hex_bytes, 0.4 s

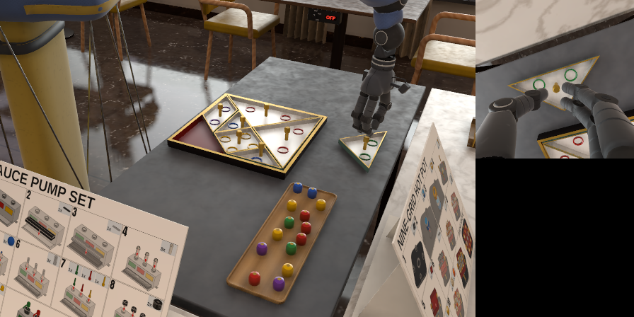R 393 654 1226, -1 100 0, -74 0 -67, 23, tips 0 -24 177, 15 22 178, -15 22 178. Base. Camera 737, 1 53 85, 100 -2 0

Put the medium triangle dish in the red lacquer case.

80A7F981B800800800D93800800800800800800800800800800800800
